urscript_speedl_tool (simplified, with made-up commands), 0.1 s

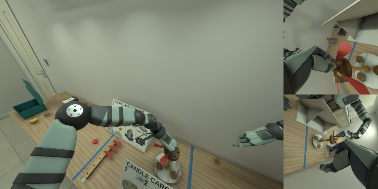R 464 426 261, -8 93 36, -98 -1 -20, 33, tips 13 7 104, 13 71 105, 5 36 62, -9 34 55. L 145 499 269, 27 95 15, -71 9 70, 0, tips 13 -31 104, 14 -47 105, 6 -38 53, -8 -36 47. Base. Camera 747, 0 51 86, 100 0 0

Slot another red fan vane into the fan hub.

right: speedl(in_tool([0.000, 0.000, 0.000, 0.00, 0.00, 0.00]), a=5)
right: rq_move(148)
right: set_thumb([0.000, 0.000, 0.000])
right: set_index([0.000, 0.000, 0.000])
right: set_middle([0.000, 0.000, 0.000])
right: set_ring([0.000, 0.000, 0.000])
left: speedl(in_tool([0.000, 0.002, 0.013, 0.00, 0.00, 0.00]), a=5)
left: rq_move(255)
left: set_thumb([0.000, 0.000, 0.000])
left: set_index([0.000, 0.000, 0.000])
left: set_middle([0.000, 0.000, 0.000])
left: set_ring([0.000, 0.000, 0.000])
set_base([0.000, 0.000, 0.00])
